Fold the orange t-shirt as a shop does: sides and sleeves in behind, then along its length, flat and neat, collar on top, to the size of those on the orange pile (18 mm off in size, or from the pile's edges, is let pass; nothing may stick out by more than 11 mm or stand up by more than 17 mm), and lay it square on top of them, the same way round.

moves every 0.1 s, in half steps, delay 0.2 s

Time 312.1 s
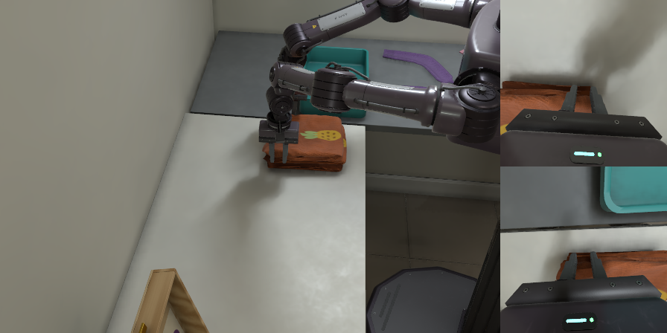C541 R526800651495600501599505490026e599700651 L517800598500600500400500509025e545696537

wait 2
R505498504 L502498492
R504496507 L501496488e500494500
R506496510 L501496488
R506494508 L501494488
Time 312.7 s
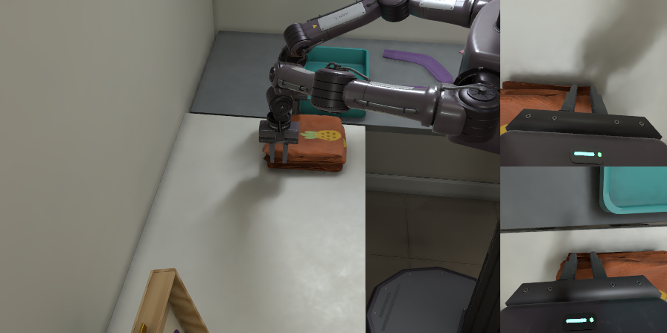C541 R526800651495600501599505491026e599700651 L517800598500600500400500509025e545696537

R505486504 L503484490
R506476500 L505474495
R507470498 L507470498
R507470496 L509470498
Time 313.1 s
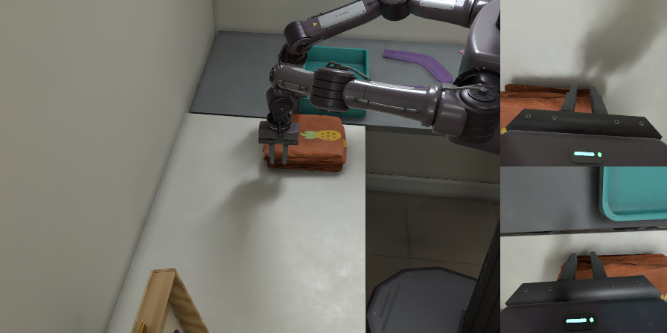C541 R526799654495600501599505490026e600699652 L517799595500600500400500509025e545693534

R511474491 L515476506
R513480481e502484501 L519480513
R515480477 L524482519
R515482477 L522480518
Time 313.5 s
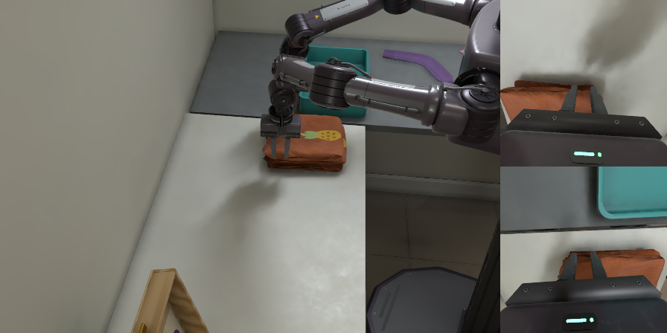C541 R527792653495600501599505491026e601695655 L519792596500600500400500509025e544690533

R515482477 L522482518
R513482476 L520482518
R510488486 L514488510
hold
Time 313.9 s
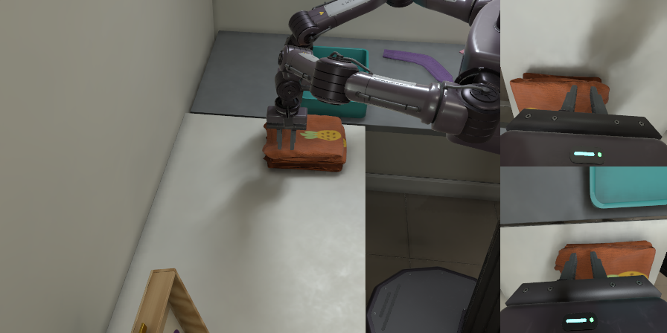C541 R529789648495600501599505490026e603692657 L523789600500600500400500509025e545688535

hold
hold
hold
R503498497
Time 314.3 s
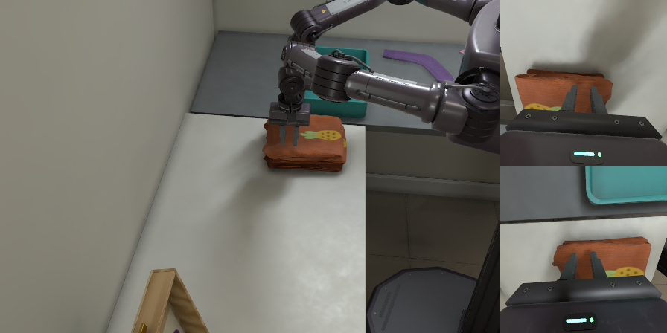C541 R530787646495600501599505490026e603691658 L524787602500600500400500509025e545688536

R501498496
hold
hold
hold
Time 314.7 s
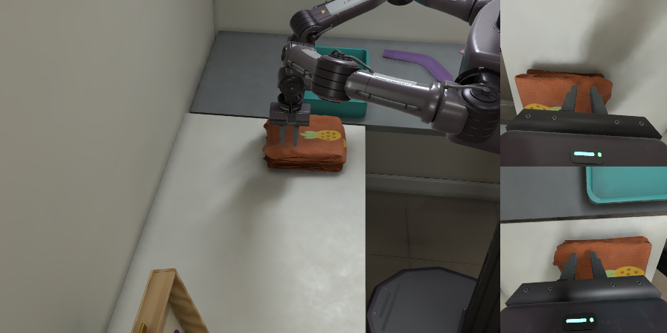C541 R530787646495600501599505490026e603691657 L524787602500600500400500509025e545688536

R503506490501500498494 L513506499502500501495
R503514480499500496487 L521512499502500501488
R504516476499500496500 L523516500500500500500
R503516480499500496500 L521516499
R505520489 L517520498
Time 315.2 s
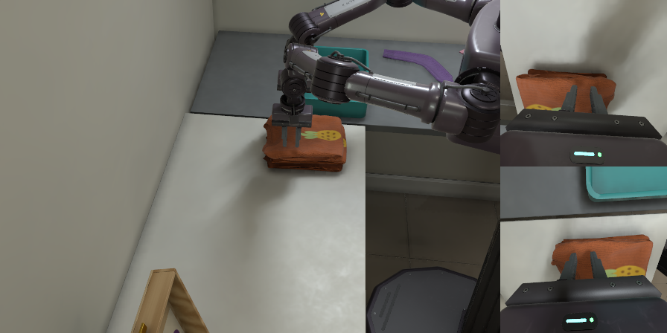C541 R530788645496600501599504491026e601692655 L526788602500600500400500509025e545689536

R508522494 L511524499
R509524498 L507524498
R508524500 L507524498
R506520500 L505522497
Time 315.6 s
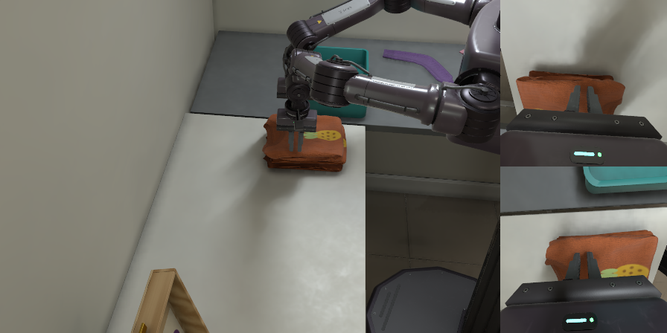C541 R531794641499600500600501490013e600695653 L530794602500600500400500509013e545691536

R506516500 L504516499
R504508499 L504508499
R502500499 L502502499
R502488499 L502488499
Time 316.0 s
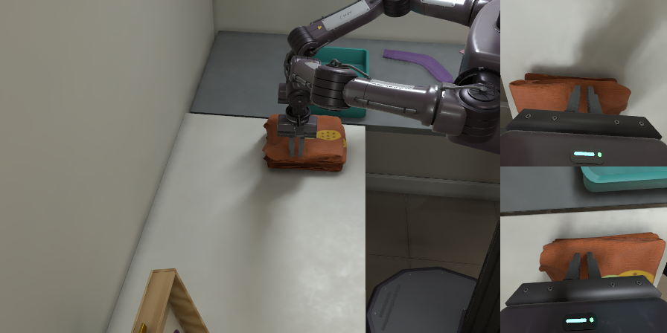C541 R531798641498600500600502490013e600698653 L530798602500600500400500509013e545694537

R504474499 L502476499
R504466499 L502468499e500480500
R508468500 L509468498e500476500
R537480502 L534478497
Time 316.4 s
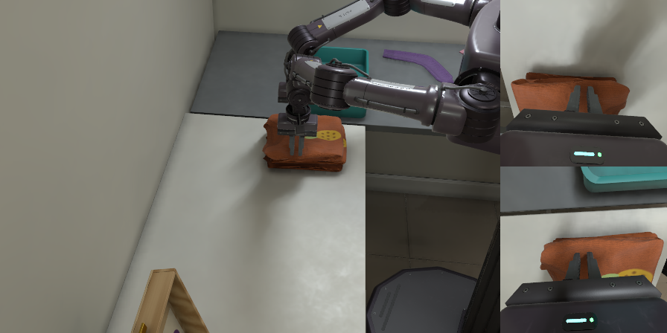C541 R531796641498600500600502491013e600696654 L530796602500600500400500509013e545693537

R564494503 L555494496
R551508503 L545508496
R522516502 L521516499
R507522498 L507522498
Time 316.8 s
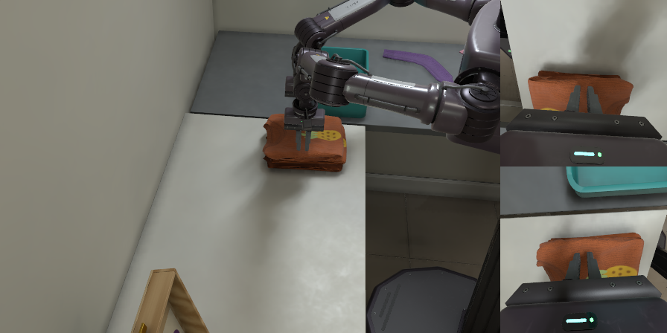C541 R538792642498600500600502491013e606693661 L536792602500600500400500509013e545690535

R503522497 L503524497
R505520497 L503520497
R505516497 L505514497
R504508499 L505508497
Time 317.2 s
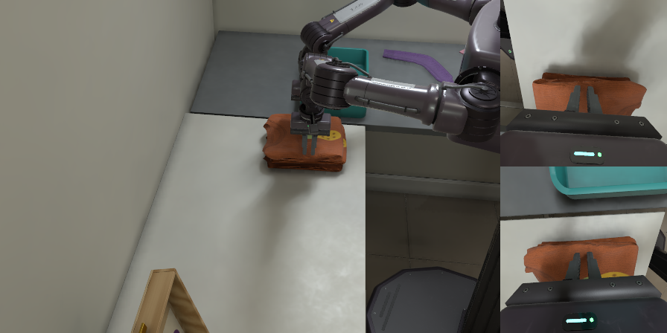C541 R541797642498600500600501490013e607695663 L539797602500600500400500509013e545693536

R504500499 L502502499
R502490499 L501490498
R502478499 L503478497
R502470499 L503472497
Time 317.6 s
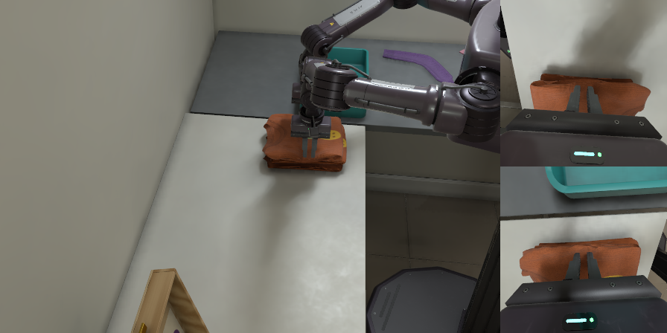C541 R542799642498600500600502490013e607696663 L540798602500600500400500509013e545694536

R507470498 L506470500
R535478495e518482519 L532478498
R562490494e534484536 L555490496
R549504497 L544504498
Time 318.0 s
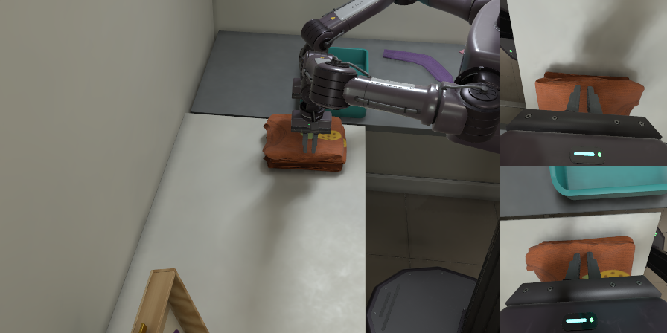C541 R542793642498600500600502490013e608693664 L540793602500600500400500509013e545691535

R521516498 L521516499
R507524498 L505526497
R503524497 L501524496
R505520497 L503520497
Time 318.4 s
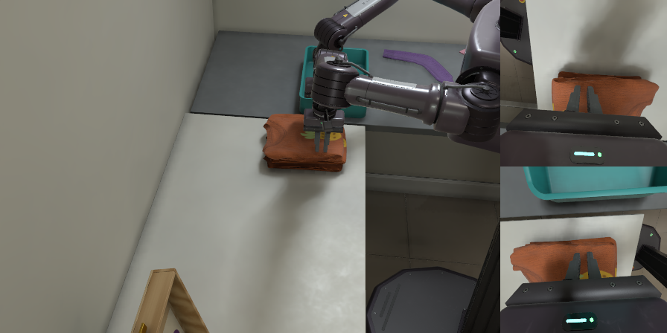C541 R551793642498600500600502490013e613692669 L548793601500600500400500509013e545692535

R505516497 L505516497
R504508499
R502500499
R502490499 L501490498
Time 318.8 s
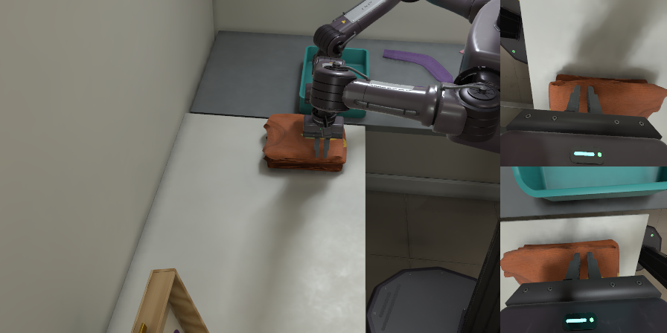C541 R551799641498600500600502490013e613695669 L548799601500600500400500509013e545695535

R502478499 L501478498
R502470499 L502470499e500476500
R507470498 L509470498e500478500
R532476496 L532478496
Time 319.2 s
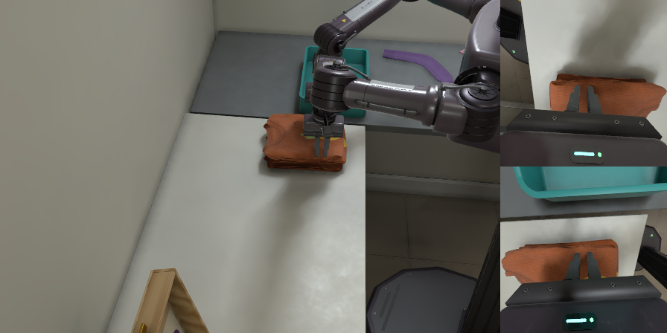C541 R552797642498600500600502490013e613694669 L548797601500600500400500509013e545693535

R554488492 L553490496
R543506493 L544504498
R519516497 L521516498
R507524498 L505524497
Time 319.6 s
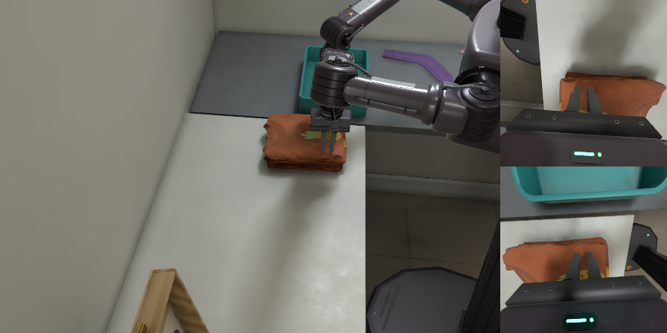C541 R558792641498600500600502490013e618691673 L555792601500600500400500509013e545691535

R502524499 L501524496
R502520499 L503520497
R505514497 L505516497
R505508497 L502508499
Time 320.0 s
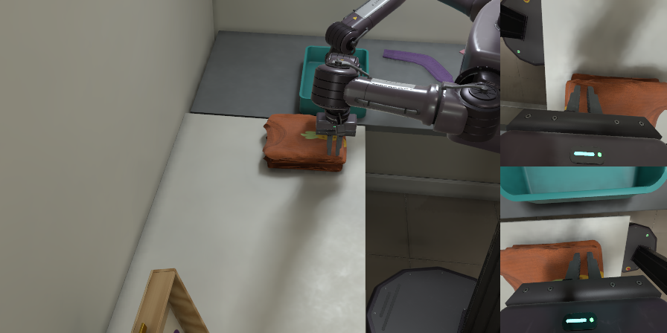C541 R560797641498600500600502490013e619694674 L557797601500600500400500509013e545694536

R502502499 L502502499
R501490498 L502490499
R501478498e498482499 L501478498
R501470498 L501470498e499478498
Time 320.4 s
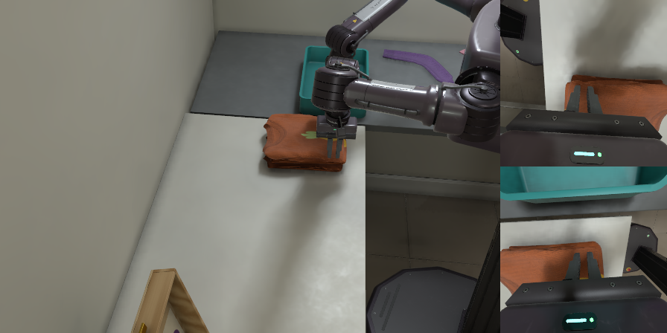C541 R561799641498600500600502490013e618695674 L558799601500600500400500509013e545695536

R501466498502500501504 L499468498500500500504e499476498
R490464499 L488466499
R477466502500500500507 L473466501500500500507
R468464502 L464464503
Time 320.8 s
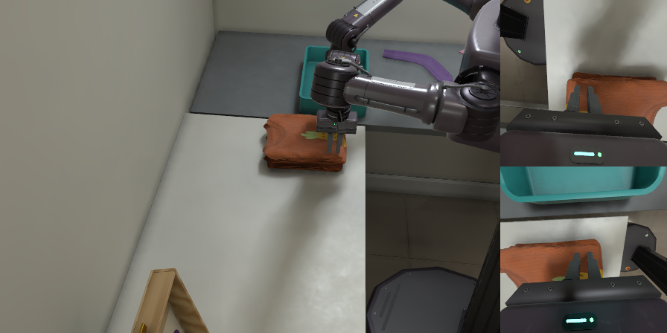C541 R560793641498600500600502490013e619690674 L557793601500600500400500509013e545691536

R470466502 L466466503
R483478502 L481478501
hold
hold
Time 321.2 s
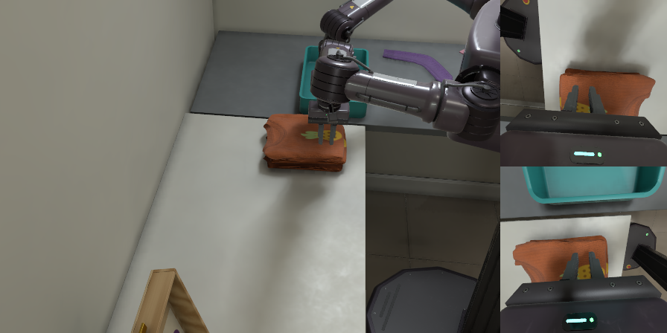C541 R554786642498600500600502490020e617687672 L550786602500600500400500509020e545687534

hold
hold
hold
R501498498
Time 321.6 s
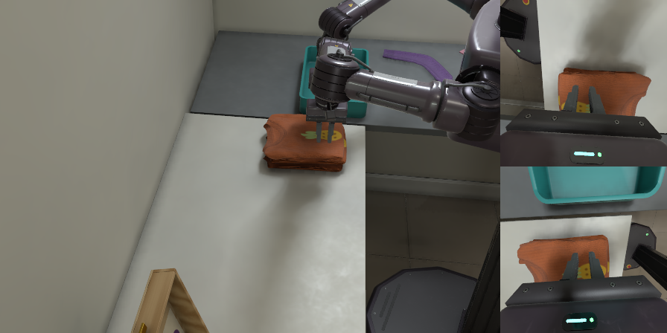C541 R554785642498600500600502490020e616687672 L550785602500600500400500509020e545686534

R501498498
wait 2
R471504515500500500503 L466504487500500500503
R439508533499500502506 L430508475500500500506
R425512538501500502500 L415510471
R426512536501500502500 L418512474
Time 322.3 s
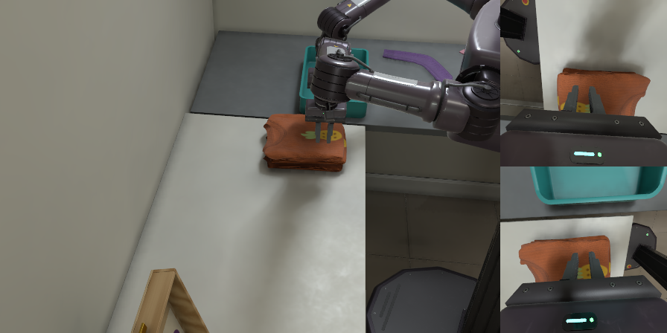C541 R551785643498600500600502490020e615687670 L547785601500600500400500510020e544686533

R434516530501500504500 L427518478
R439520527500500506500 L434522482
R441524525500500506500 L438524485
R444526524 L441526490
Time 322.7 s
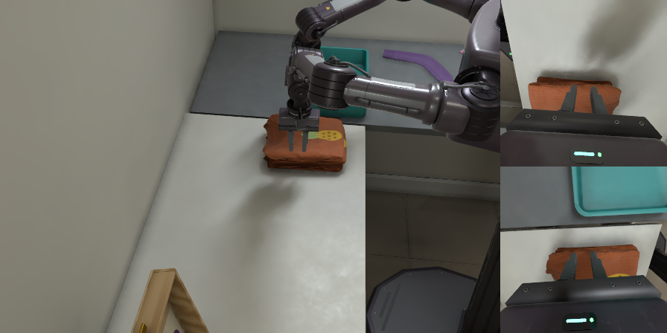C541 R534789651497600500599503490026e606691662 L529789596501600500400501509026e543688529

R467526514501500502500 L462528494
R491524502 L490528497e503516519
R504524499501500502500 L504524499
R506524500 L506522502
